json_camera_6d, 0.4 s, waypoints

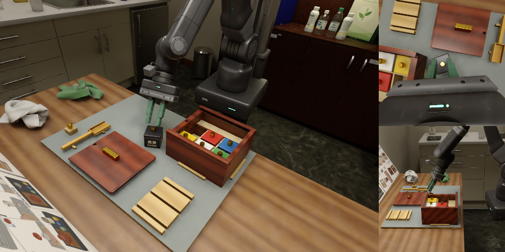R -113 -16 714, -24 96 15, -93 -27 23, 24. Base. Camera 539, 8 -79 -61
{"arm": {"position": [-0.113, -0.016, 0.714], "rotation": [-0.261, 0.084, -0.962, -0.935, -0.270, 0.230], "gripper": 0.024}, "base": [0.000, 0.000, 0.000]}

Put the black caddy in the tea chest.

{"arm": {"position": [-0.115, 0.003, 0.729], "rotation": [-0.260, 0.092, -0.961, -0.934, -0.275, 0.227], "gripper": 0.024}, "base": [0.000, 0.000, 0.000]}
